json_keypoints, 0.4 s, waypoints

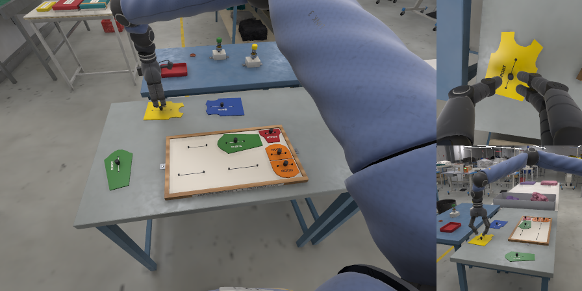R 901 132 60, 0 0 -100, -99 -15 0, 28, tips 0 -26 177, 15 25 178, -15 25 178. Base. Camera 135 -13 605, 65 -10 -76, -15 -99 0
{"arm": {"points": [901.2, 132.2, 180.4, 924.6, 136.0, 60.3, 877.1, 128.8, 60.4], "thumb": [0.0, -25.9, 176.9], "index": [15.2, 24.6, 178.1], "middle": [-15.2, 24.8, 178.3]}, "base": [0.0, 0.0, 0.000]}

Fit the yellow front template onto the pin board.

{"arm": {"points": [901.6, 132.2, 154.3, 921.8, 135.5, 34.3, 881.0, 129.3, 34.4], "thumb": [0.0, -20.3, 175.1], "index": [15.2, 20.1, 177.4], "middle": [-15.2, 20.2, 177.0]}, "base": [0.0, 0.0, -0.001]}
